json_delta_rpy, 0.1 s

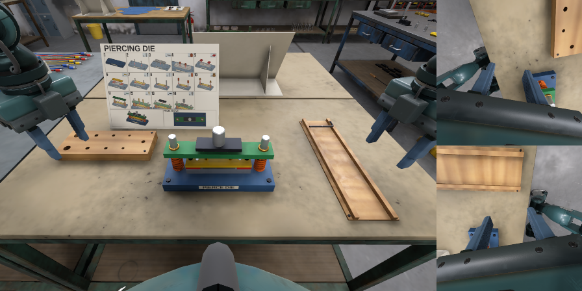R 388 -331 212, -1 0 -100, -97 -26 1, 62. L 401 297 214, 0 0 -100, 90 -43 -1, 50. Base. Head 0 43. Camera 112 0 478, 73 0 -68, 0 -100 0

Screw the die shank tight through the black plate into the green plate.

{"left": {"position": {"x": -3.0, "y": 8.4, "z": 0.2}, "rotation": {"roll": 0.1, "pitch": 0.2, "yaw": 2.6}}}
